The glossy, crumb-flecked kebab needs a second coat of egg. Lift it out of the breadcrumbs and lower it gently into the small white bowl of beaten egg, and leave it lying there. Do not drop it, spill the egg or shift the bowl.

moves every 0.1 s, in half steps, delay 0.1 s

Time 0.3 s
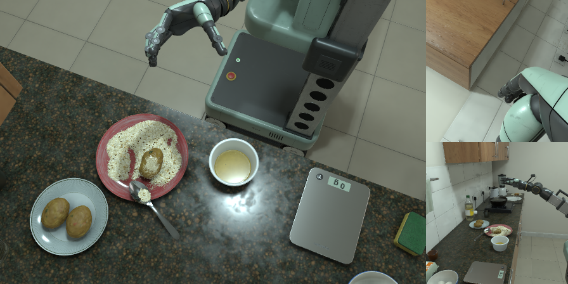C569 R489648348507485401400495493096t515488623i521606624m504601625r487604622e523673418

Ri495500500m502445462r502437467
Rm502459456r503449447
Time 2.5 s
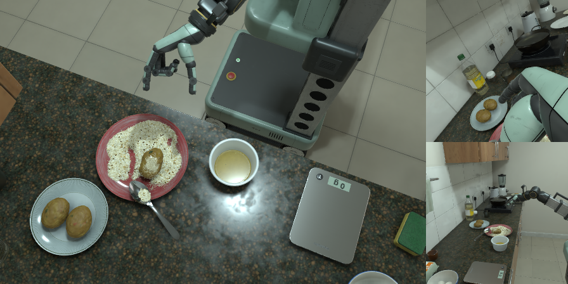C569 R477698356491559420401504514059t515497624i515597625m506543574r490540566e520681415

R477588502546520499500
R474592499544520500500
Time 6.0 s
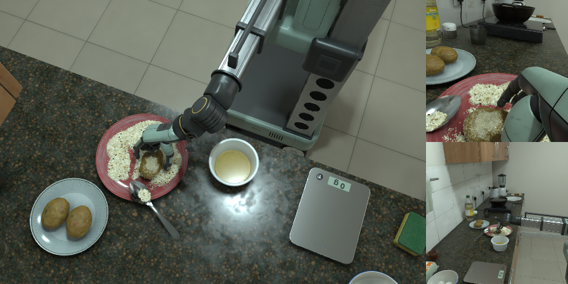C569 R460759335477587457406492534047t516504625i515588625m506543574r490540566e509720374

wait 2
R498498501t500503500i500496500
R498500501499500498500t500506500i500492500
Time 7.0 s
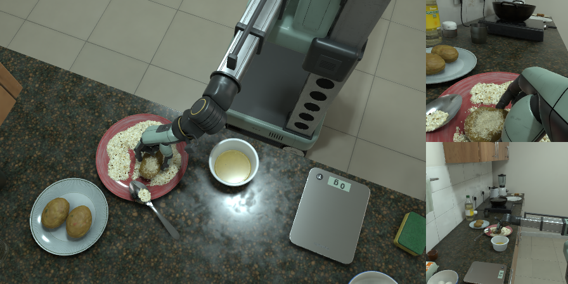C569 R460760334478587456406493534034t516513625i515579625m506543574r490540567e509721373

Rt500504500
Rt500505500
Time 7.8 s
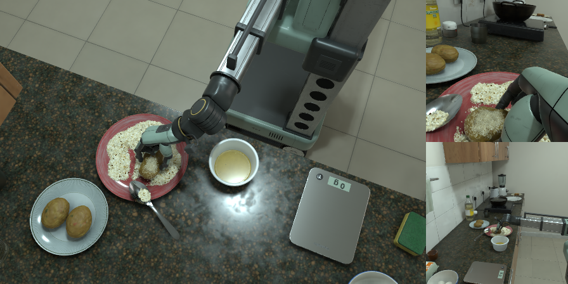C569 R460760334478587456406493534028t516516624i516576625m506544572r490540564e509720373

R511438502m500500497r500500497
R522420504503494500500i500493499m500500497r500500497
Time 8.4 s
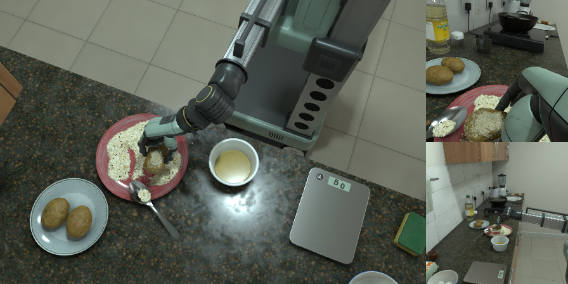C569 R467743334481589457403492525027t515517625i515574625m506544566r490541559e514705376

R561452502510454503500
R561462502510452503500
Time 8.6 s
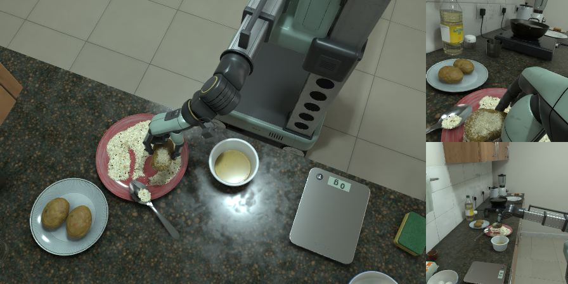C569 R472739334486590458401490512028t515517625i515574625m506544565r490542558e517701379

R560468504508452501500
R560474504507452500500
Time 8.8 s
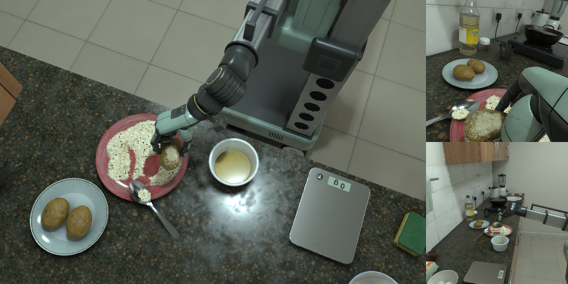C569 R477736334491591459401489498028t515517625i515574625m506545565r490542558e519699382

R560478504506452501500
R561482502504452499500
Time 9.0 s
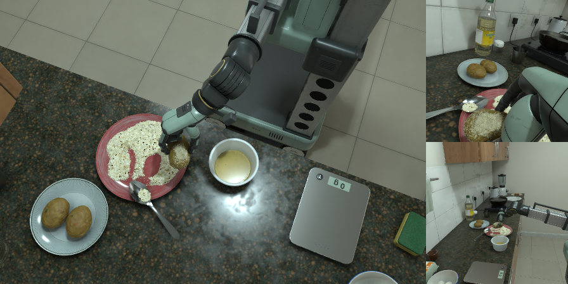C569 R483734334496592461402489484027t515517625i515574625m506545565r490542558e520697385

R561488502503452500500
R561492502502452499500
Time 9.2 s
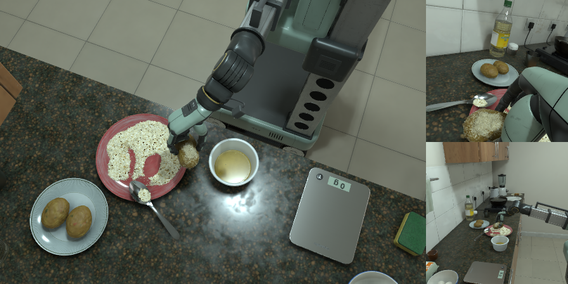C569 R488733334501592462405489471027t515517625i515574625m506545565r490542558e522696388

R564494503500450500500
R566498502499450498500
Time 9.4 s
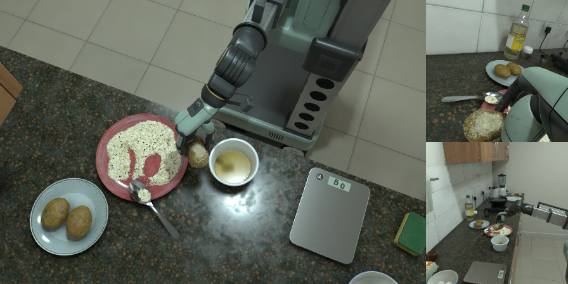C569 R493733334506593463410489458027t515517625i515574625m506545565r490542558e523696391

R568504502498452497500
R567510503496454498500
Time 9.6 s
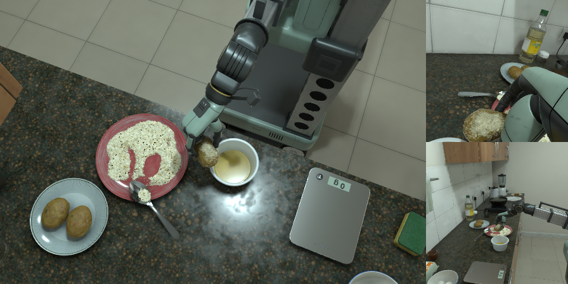C569 R499733334511593464417489446027t515517625i515574625m506545565r490542558e524697393

R565518505496458498500
R552524504496464498500
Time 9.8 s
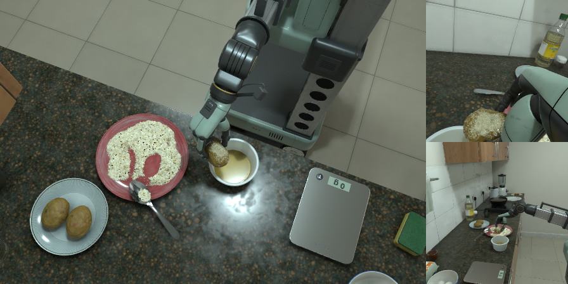C569 R505734334516592465424489435027t515517625i515574625m506545565r490542558e525698395

R540530503496472498500
R522524504498482497500
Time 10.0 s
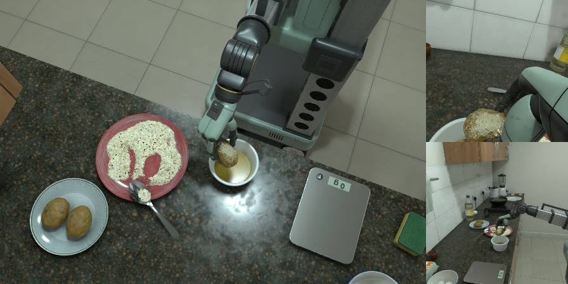C569 R510736334520592466431489428027t515517625i515574625m506545565r490542558e525701396

R510514503
hold
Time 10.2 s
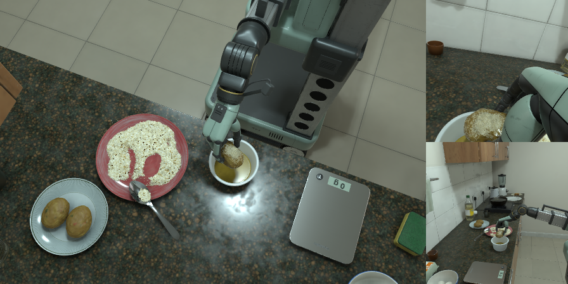C569 R512739334522592467435489425027t515517625i515574625m506545565r490542558e525702397

hold
hold
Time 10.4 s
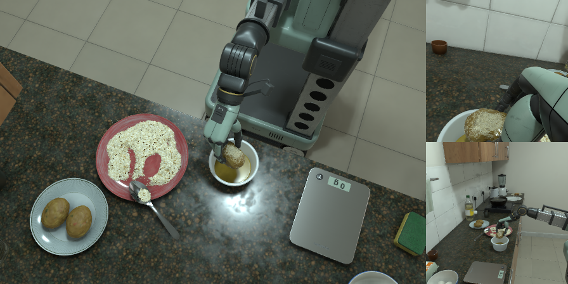C569 R512739334523592467435489424027t515517625i515574625m506545565r490542558e525703397

R509510496506500501500
R519524489512498503500
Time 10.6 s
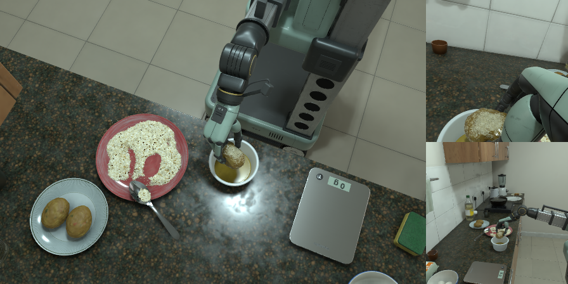C569 R512740334523592468435490424027t515517625i515574625m506545565r490542558e525703396

R523542484521498505500
R519556486526496506500
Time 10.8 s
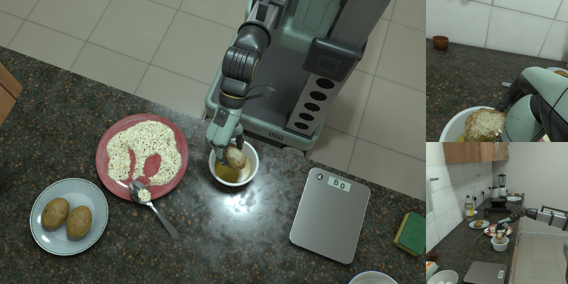C569 R514743333522593472436493424027t515517625i515574625m506545565r490542558e527704393

R513560491524498505500
R506556495516498505500
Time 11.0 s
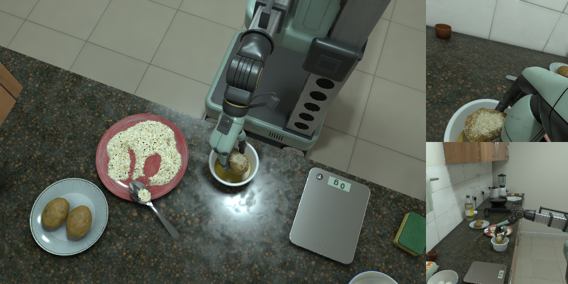C569 R515748332521596480437497423027t515517625i515574625m506545565r490542558e528706389

R503550500
R501540502
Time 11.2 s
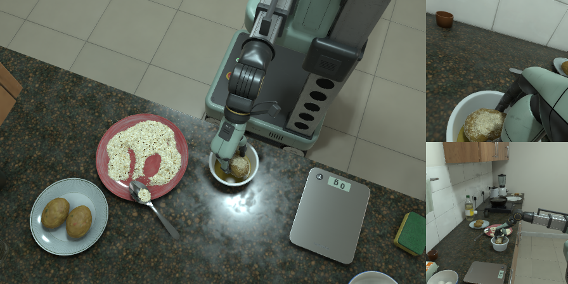C569 R516753331520597483437499422027t515518625i515574625m506545565r490542558e528709387

R500532503502500499500
R498524501
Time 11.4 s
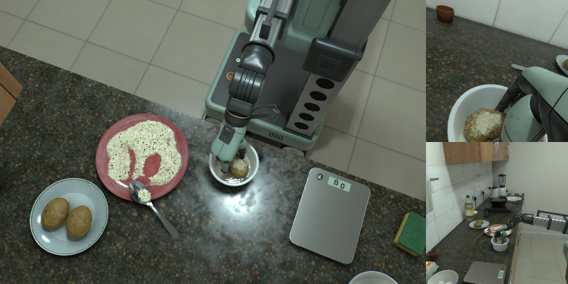C569 R516756331520597484437500422027t515518625i515574625m506545565r490542558e529712387

R498518501
R497512502
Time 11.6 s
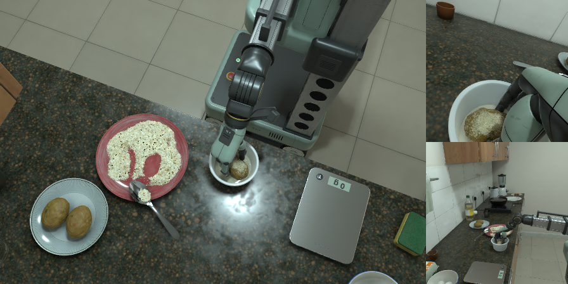C569 R516758331520597484437500422027t515518624i515574625m506545565r490542558e528713387

R498508504
hold
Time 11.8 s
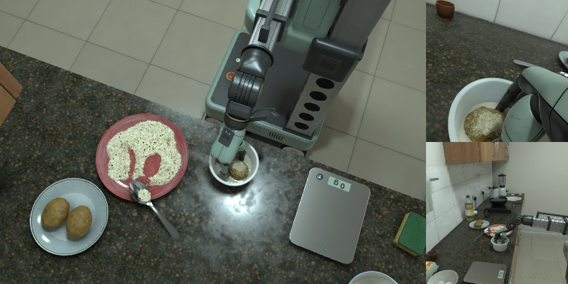C569 R516759331520597484437500422027t515518625i515574625m506545565r490542558e528714387

R500500503
hold
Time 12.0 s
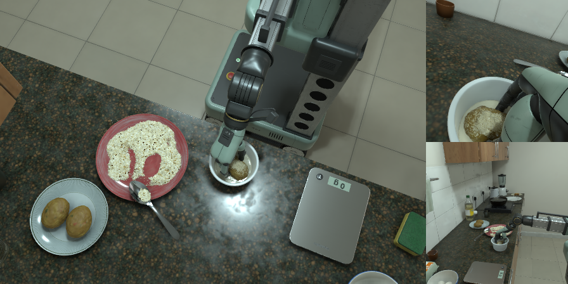C569 R516759331520597484437500422027t515518625i515574625m506545565r490542558e528714387

hold
Rr500500501
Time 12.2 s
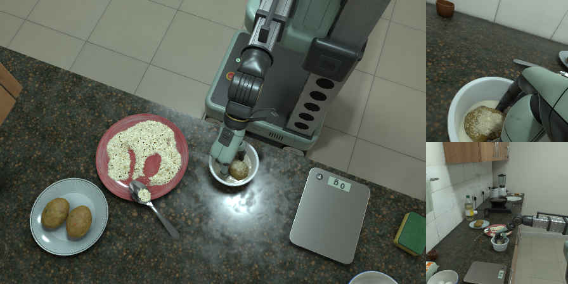C569 R516759331520597484437500422027t515518624i515574625m506545565r490542558e528714387

hold
Rt500505499i501496500m500500501
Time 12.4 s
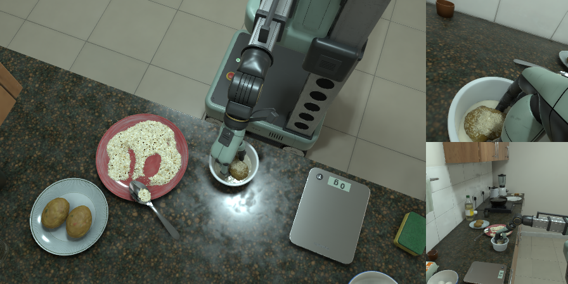C569 R516759331520597484437500422027t515518624i515574625m506545565r490542559e528714387

Rt500499500i500502501m500499505r500499504
Rt500494500i500508500m500499508r500499506
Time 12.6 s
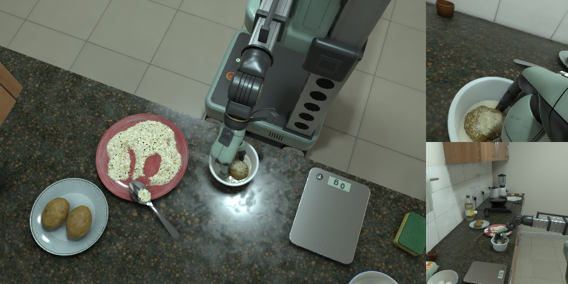C569 R516759331520597484437500422028t515517624i515575626m506544567r490541560e528714387

Rt500493500i500509500m500499507r500499506
Rt500493500i500508500m500500504
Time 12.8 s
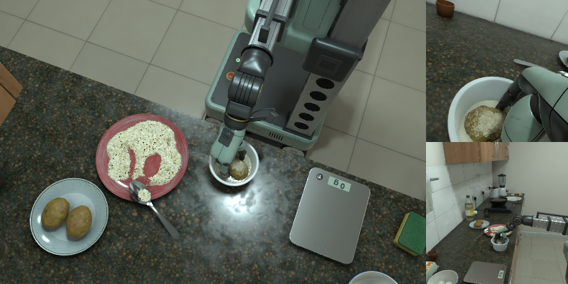C569 R516759331520597484437500422035t515513624i515581625m506543573r490540564e528714387

Rt500497500i500503500r500500502
hold
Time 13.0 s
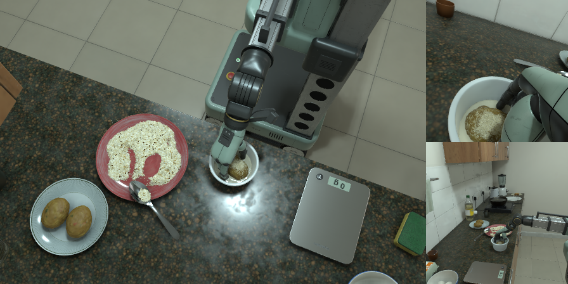C569 R516759331520597484437500422040t515509624i515584626m506543574r490540566e528714387

hold
R500490503
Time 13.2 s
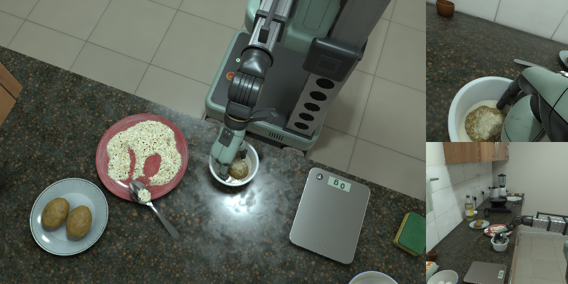C569 R516759331520597484437500422039t515509624i515584625m506543574r490540566e528714387

R500478503
R500458503
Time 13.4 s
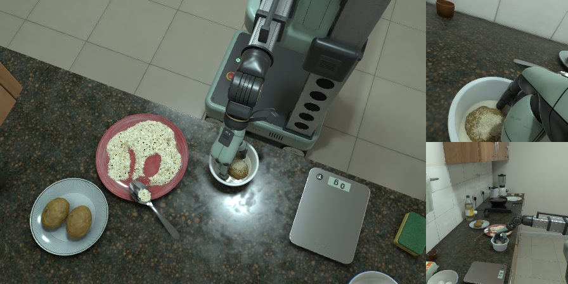C569 R516758331520597484437500422039t515510624i515584625m506543574r490540566e528713387

R500436503
R499412506497500500500
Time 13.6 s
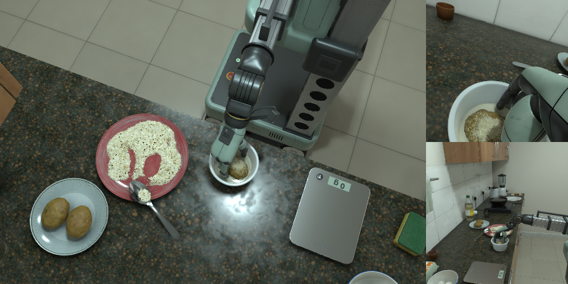C569 R516754331520597484437500422039t515510624i515584625m506543574r490540566e528710387

R501392512494500499500
R506382525487500499500
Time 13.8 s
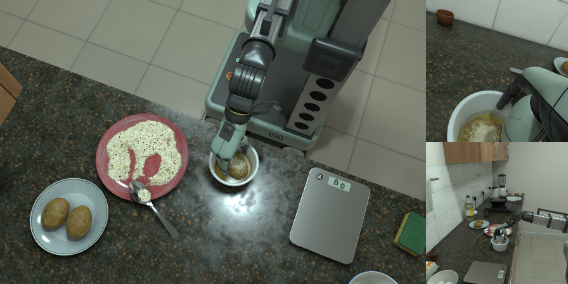C569 R516746332520596483437499422039t515510624i515584625m506543574r490540566e528703388

R511382542479502498500
R517394564470502497500
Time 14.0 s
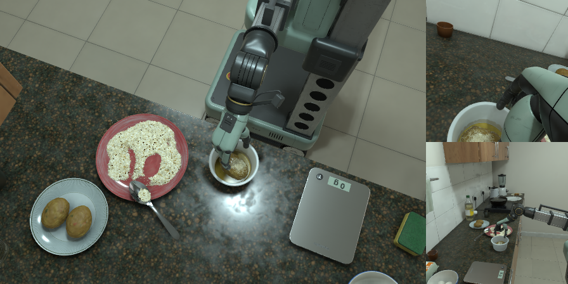C569 R517736334520595478437496423039t515510624i515584625m506543574r490540566e529697392

R521410586466504495500
R525432596469502495500
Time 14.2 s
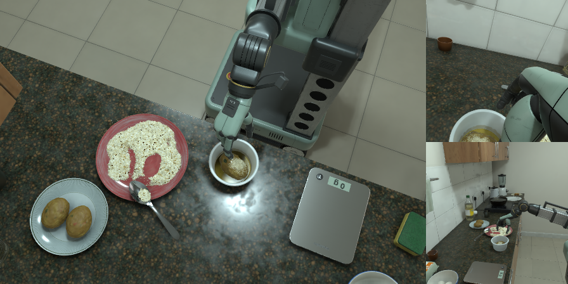C569 R519728340521593469436489424039t515510624i515584625m506543574r490540566e531693401

R524454591475502496500
R518474569483502497500
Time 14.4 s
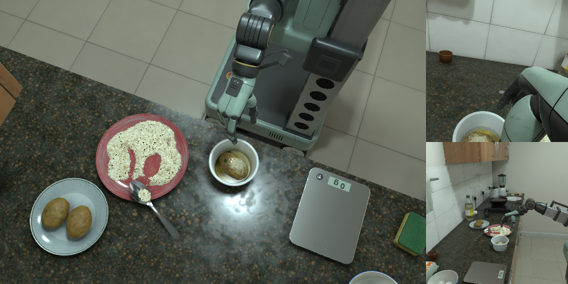C569 R521724347522590462435484425039t515510624i515584625m506543574r490540566e533693411

R509486540
hold
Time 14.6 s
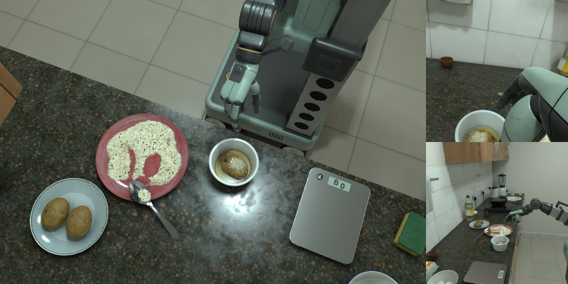C569 R522722351522588459435482426039t515510624i515584625m506543574r490540566e535693416

hold
R501498504
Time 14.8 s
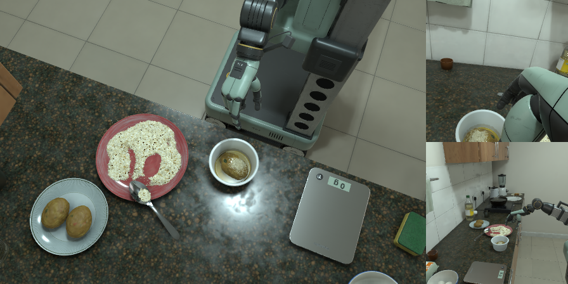C569 R522722352522588458435482427039t515510624i515584625m506543574r490540566e535693417

hold
hold
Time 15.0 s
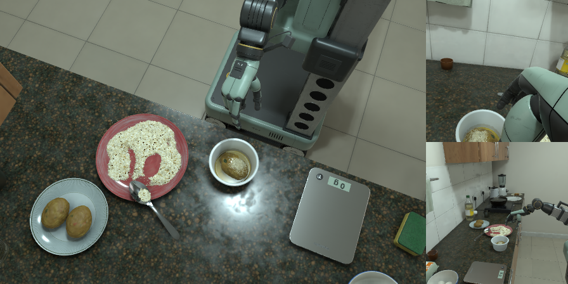C569 R522722352522588458435482427039t515510624i515584625m506543574r490540566e535693417

hold
hold
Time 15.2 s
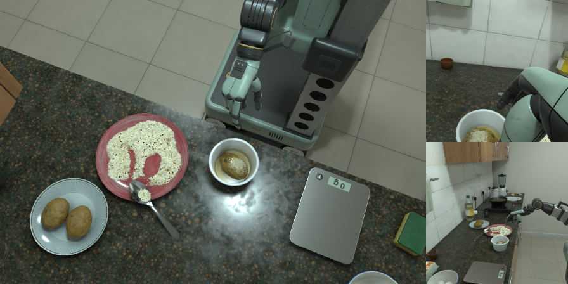C569 R522722352522588458435482427039t515510624i515584625m506543574r490540566e535693417

hold
hold
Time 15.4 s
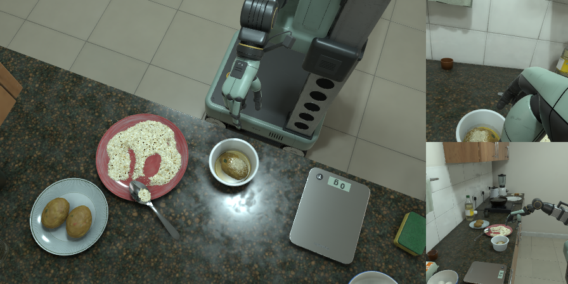C569 R522722352522588458435482426039t515510624i515584625m506543574r490540566e535693417

hold
hold
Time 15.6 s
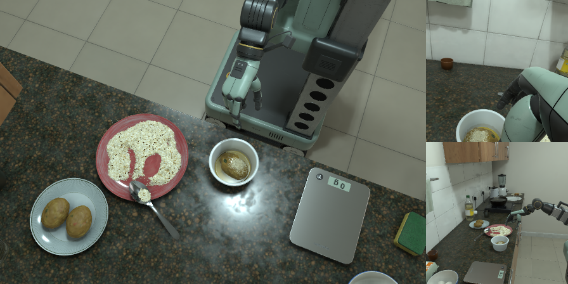C569 R522722352522588458435482426039t515510624i515584625m506543574r490540566e535693417

hold
hold
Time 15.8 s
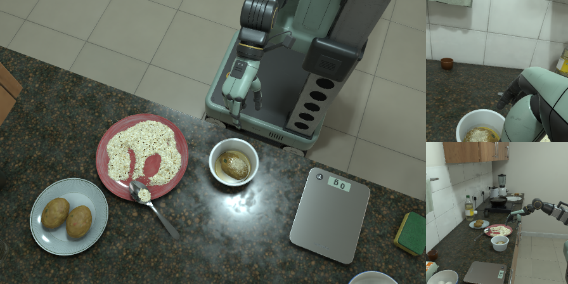C569 R522722352522588458435482426039t515510624i515584625m506543574r490540566e535693417

hold
hold
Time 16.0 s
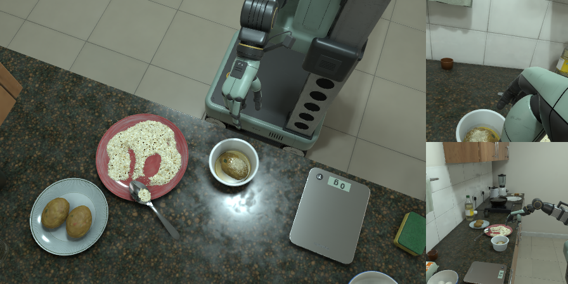C569 R522722352522588458435482426039t515510624i515584625m506543574r490540566e535693417

hold
hold
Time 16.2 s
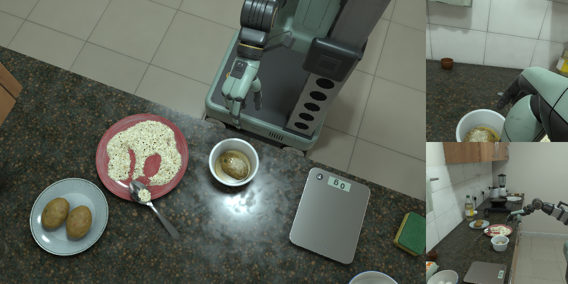C569 R522722352522588458435482426039t515510624i515584625m506543574r490540566e535693417

done
